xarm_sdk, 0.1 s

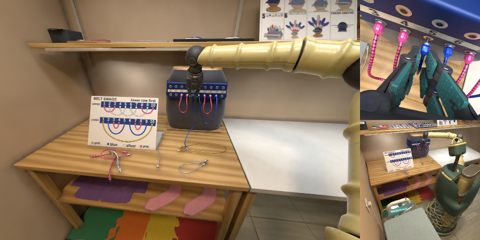R 803 -195 1073, 44 -10 -89, -23 -97 0, 12. Head -9 28. Camera 140 -15 1290, 87 -14 -47, -16 -99 0
arm.set_servo_cartesian([802.7, -195.2, 1072.5, -180.0, -26.6, -13.2])
arm.set_gripper_position(88)
head.move(-9.0, 28.0)

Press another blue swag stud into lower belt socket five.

arm.set_servo_cartesian([804.1, -194.7, 1073.2, -179.9, -27.1, -14.2])
arm.set_gripper_position(18)
